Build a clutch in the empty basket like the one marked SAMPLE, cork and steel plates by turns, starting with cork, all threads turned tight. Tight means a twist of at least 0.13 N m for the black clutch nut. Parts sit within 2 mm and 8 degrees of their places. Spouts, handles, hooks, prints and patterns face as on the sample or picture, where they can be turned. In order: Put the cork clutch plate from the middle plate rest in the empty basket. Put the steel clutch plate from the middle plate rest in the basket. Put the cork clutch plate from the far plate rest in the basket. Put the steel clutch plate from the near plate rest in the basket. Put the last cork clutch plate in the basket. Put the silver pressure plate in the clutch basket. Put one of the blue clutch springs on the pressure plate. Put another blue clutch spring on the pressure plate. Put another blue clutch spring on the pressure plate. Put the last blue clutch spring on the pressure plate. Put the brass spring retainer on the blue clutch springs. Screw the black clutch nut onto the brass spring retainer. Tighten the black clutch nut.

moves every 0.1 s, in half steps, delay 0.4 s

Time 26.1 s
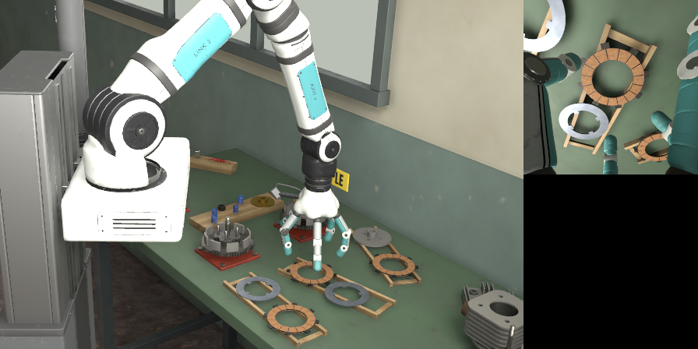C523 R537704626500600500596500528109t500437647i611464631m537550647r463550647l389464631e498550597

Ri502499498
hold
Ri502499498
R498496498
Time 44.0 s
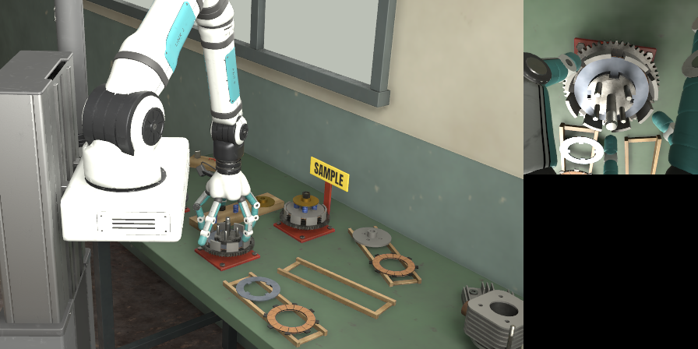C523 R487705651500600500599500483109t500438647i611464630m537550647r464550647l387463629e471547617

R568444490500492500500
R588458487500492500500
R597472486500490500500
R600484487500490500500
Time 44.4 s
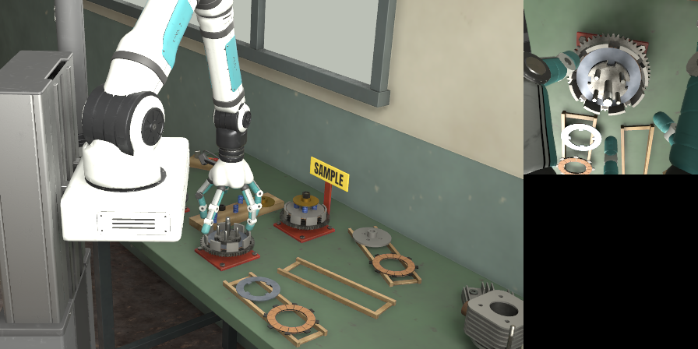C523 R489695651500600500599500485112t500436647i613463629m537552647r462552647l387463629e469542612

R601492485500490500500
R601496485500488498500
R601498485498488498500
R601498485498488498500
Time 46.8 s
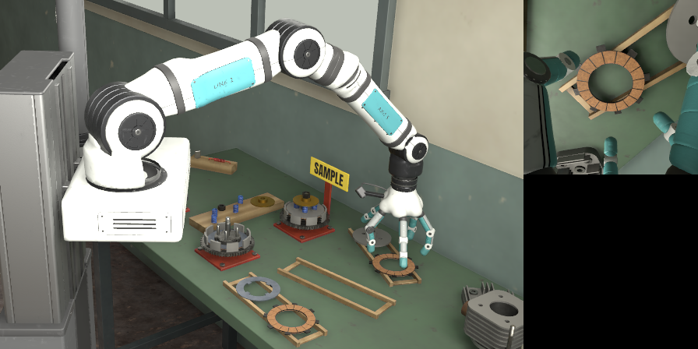C523 R588707638500600500597500525113t500436647i613463629m537552647r462552646l387463629e517581599

R496534498
R498542498
R498540498
R498530498
R496520498
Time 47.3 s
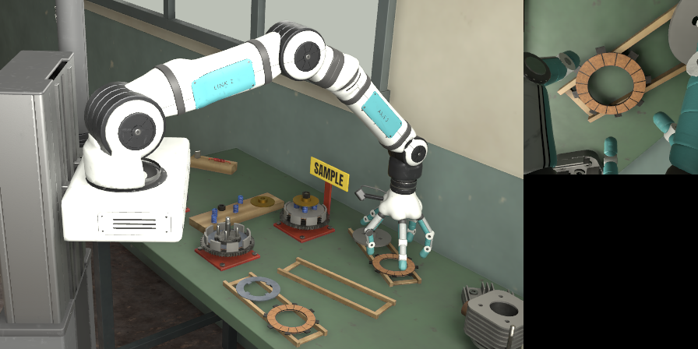C523 R587709638500600500597500525113t500436647i613463629m537552647r462552646l387463629e517583599

R498510498
R498502498
hold
hold
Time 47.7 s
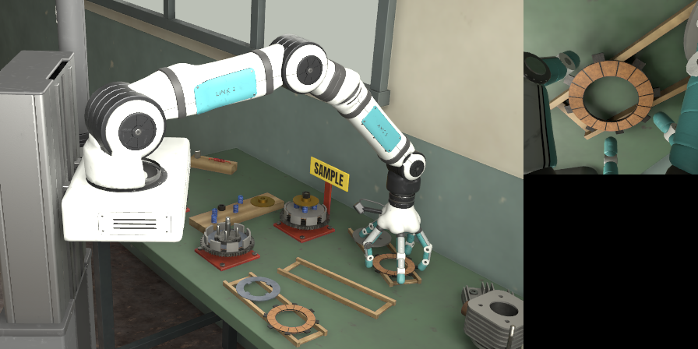C523 R587718638500600500597500525113t500436647i613463629m537552647r462552646l387463629e519589600

hold
Rt500503500m498497500r502497500
Rt500505500m497496500r503496500
Rr503496500
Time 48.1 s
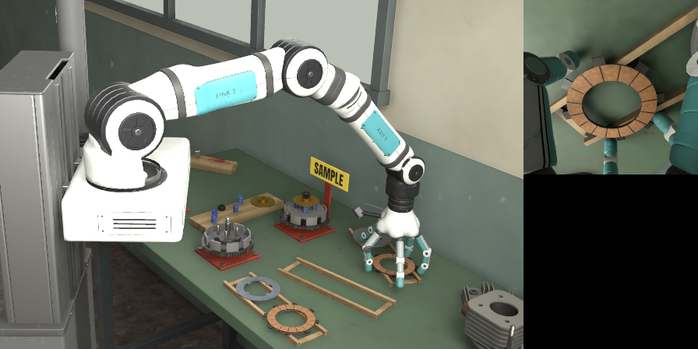C523 R587719638500600500597500525113t500436647i613463629m537552647r462552646l387463629e519591600

R498498500m497496500r503496500
Rt500502500m497496500r503496500
Rt500504500m497496500r503496500
Rm501500500r503496500
Rt500500499m500499500r501499500
Rt500502499i497501503m498497500r502498500l502501502
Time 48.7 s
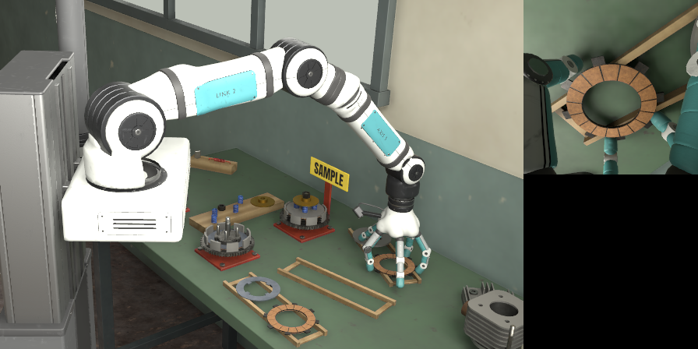C523 R587719638500600500597500525103t500441647i613463629m535548647r465548646l387463629e519591600

Ri494502505l504501503
Rt500503500l504501504
Ri496502504l505502504
Ri496501503l505502504
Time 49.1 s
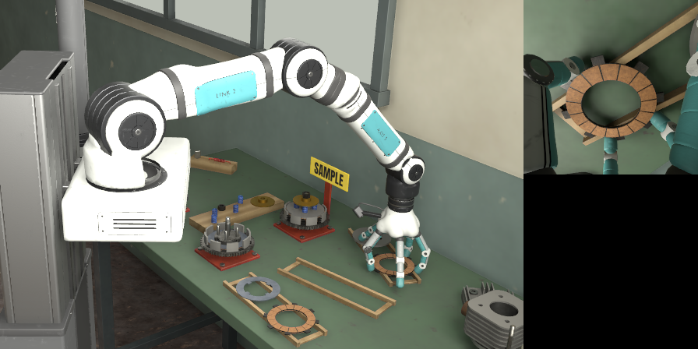C523 R587719638500600500597500525100t500442647i613463629m535547647r466546647l387463629e519591600

hold
Ri499500501m497497500l503501502
R498490498i499501501
R498478498
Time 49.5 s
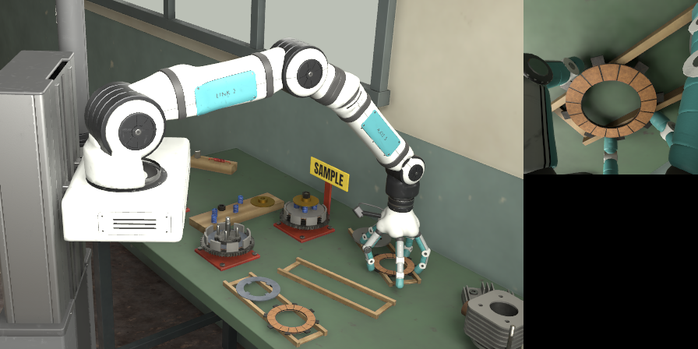C523 R587719638500600500597500525099t500443646i607465634m534547647r466546647l391465633e519591600

R494456499i501500499l501500501
R482434500i500500499
R463422503
R441424505
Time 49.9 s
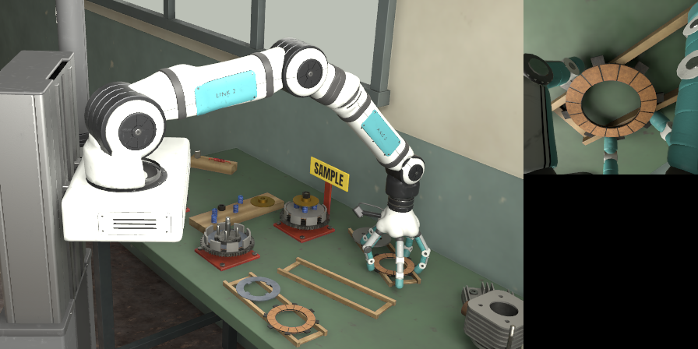C523 R587719638500600500597500525099t500443647i605466636m534547647r466546647l396466636e519590600

R422434508
R410446509
R404458510
R400466511
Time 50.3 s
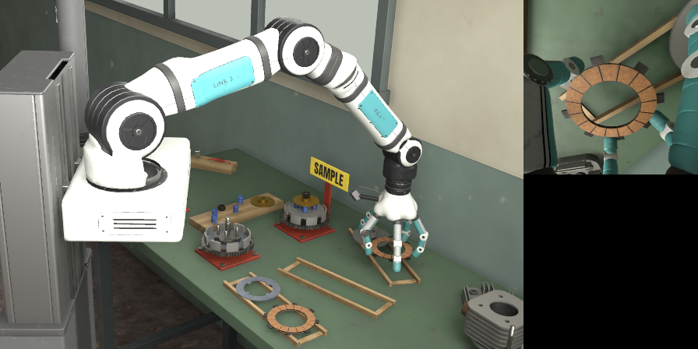C523 R583707639501600500597499525099t500443647i604467636m533546647r466546647l397466637e515578599

R398472511
R398478509
R398486509
R398492511500498502500
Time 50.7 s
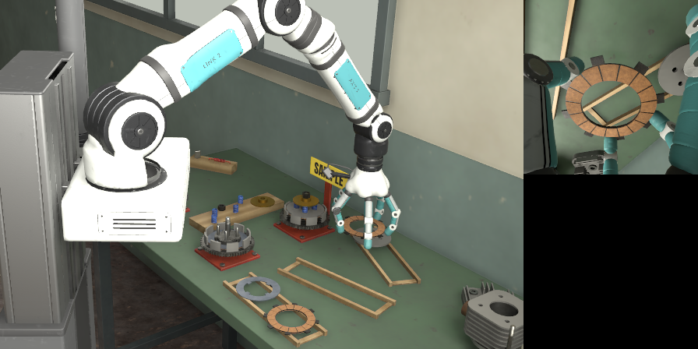C523 R565695641501600500597499525099t500443647i604467636m533546647r466546647l397466637e505559600

R396496511
R396496511
R396498511
R396498511
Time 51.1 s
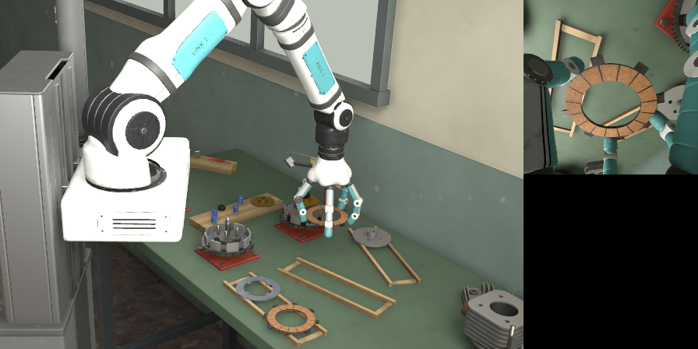C523 R543690644501600500597499525099t500443647i604467636m533546647r466546647l397466637e494548601

R396498511
R396500511
R402504510
R412510509
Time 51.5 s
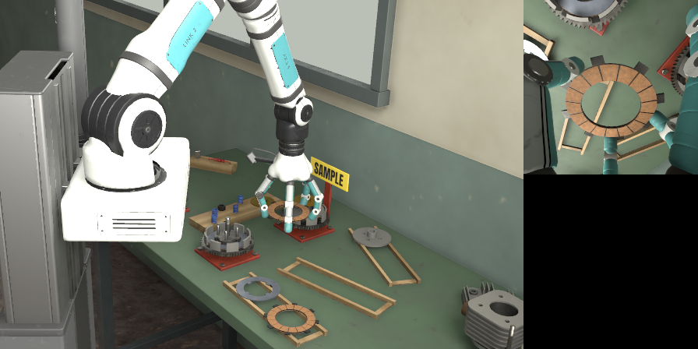C523 R520690647500600500597500526099t500443647i604467636m533546647r466546647l397466637e483542604

R433520508
R455530504
R476538501
R492546499
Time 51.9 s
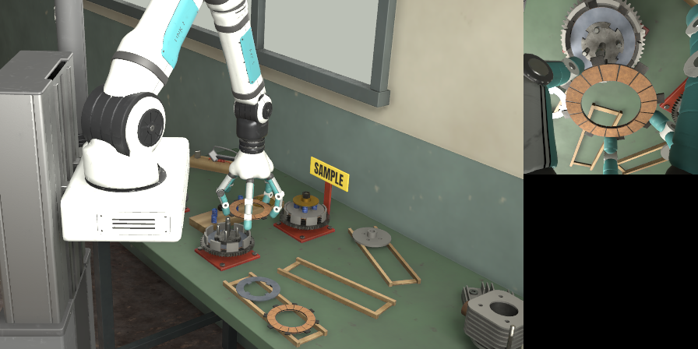C523 R497691650501600500597500526099t500443647i604467636m533546647r466546647l397466637e472539607

R498542498
R500528498
R500514498
hold
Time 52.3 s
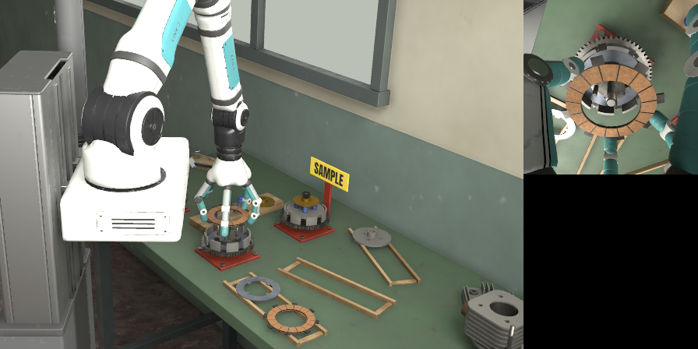C523 R487697651500600500597500526099t500443647i604467636m533546647r466546647l397466637e469542612

hold
hold
Rt500501500m499499500r501499500
Rt500501500m500500501r500500501
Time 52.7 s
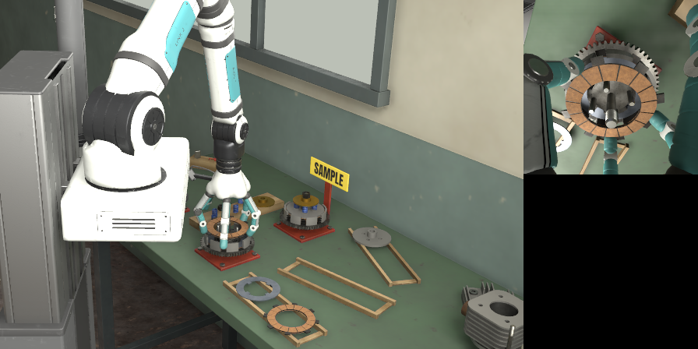C523 R487704651500600500597500526099t500443647i604467636m533546647r466546647l397466637e471547617

Rt500499500m500501500r500501500
Rm500501500r500501500
Rt500498500m501501500r499501500
Rt500498500m501501500r499501500
Rt500495500m503504500r497505500l499500500
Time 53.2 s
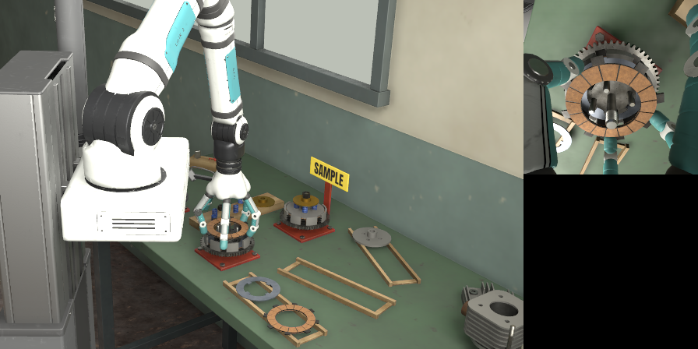C523 R487704651500600500597500526100t500442647i604467636m534547647r466547647l397466637e471547617

Rt500494500i505498497m504505499r496506499l495498496
Ri506498496l493498495
Ri506498495r498502500l496499496
Ri504499496l496499497
